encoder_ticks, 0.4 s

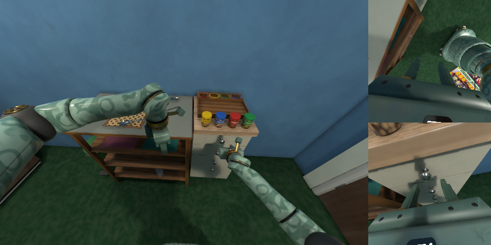R joints 24 23 -35 88 0 -51 63, 602 -215 54, 83 -2 -56, -1 -100 2, 54. L joints 90 31 -83 109 -136 116 -29, 452 101 253, -1 0 -100, -93 -38 1, 45. Torso joints 271. Base. Camera 176 4 651, 72 4 -70, 5 -100 0
2324,2309,1648,3051,2046,1468,2770,54,3072,2396,1102,3287,501,3368,1719,45,271,0,0,2048

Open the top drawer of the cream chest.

2341,2297,1645,3021,2042,1481,2766,54,3072,2396,1102,3287,501,3368,1719,45,271,0,0,2048
